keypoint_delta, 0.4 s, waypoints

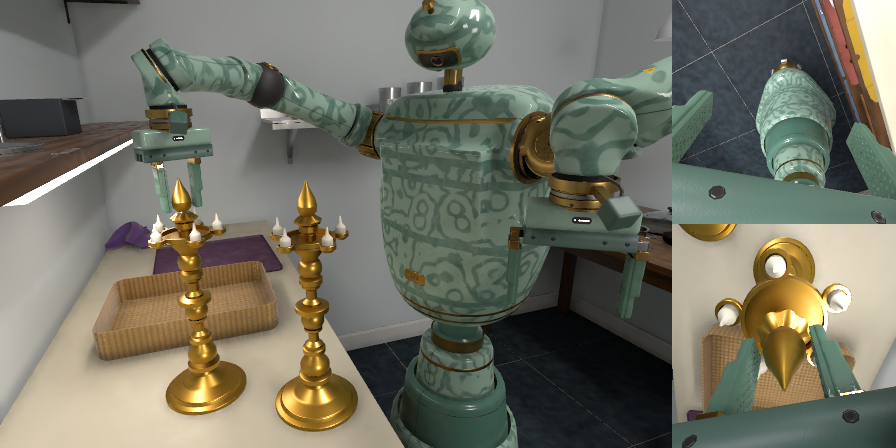R -264 155 678, 0 100 0, -75 0 -66, 41. L 274 239 459, 1 100 1, -93 0 36, 110. Base. Camera 523, -1 28 96, 100 3 0

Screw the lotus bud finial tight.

R500500500495499512507499487 L500500500 B500500500
